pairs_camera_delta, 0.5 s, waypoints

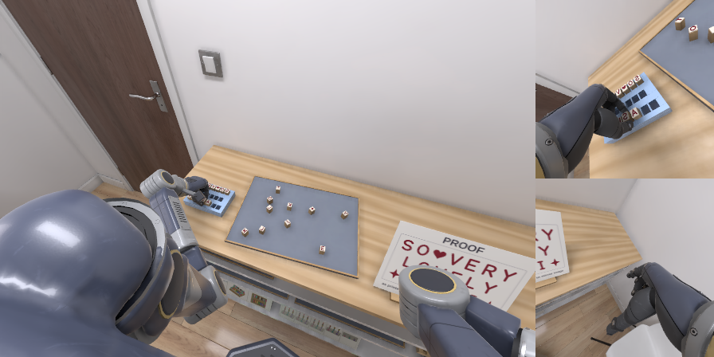R 537 346 284, 0 68 73, 98 -14 13, 72, tips 15 -12 123, 15 106 124, 6 44 75, -10 40 66, -22 39 60. L -240 80 818, 1 67 75, -36 70 -62, 5, tips 15 -34 125, 15 -62 126, 6 -45 64, -10 -42 58, -22 -41 53. Base. Head 32 47. Camera 700, 0 -68 -73

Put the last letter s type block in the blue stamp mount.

R: position x=+0 y=+0 z=+0 grip=-1 thumb thumb_x=+0 thumb_y=+0 thumb_z=+0 index index_x=+0 index_y=+0 index_z=+0 middle middle_x=+0 middle_y=+0 middle_z=+0 ring ring_x=+0 ring_y=+0 ring_z=+0 little little_x=+0 little_y=+1 little_z=+1 | L: position x=+0 y=+0 z=+0 grip=+6 thumb thumb_x=+0 thumb_y=+5 thumb_z=+0 index index_x=+0 index_y=-5 index_z=+0 middle middle_x=+0 middle_y=+0 middle_z=+0 ring ring_x=+0 ring_y=+1 ring_z=+0 little little_x=+0 little_y=+0 little_z=+0 | base forward=+0 left=+0 turn_left=+0.0
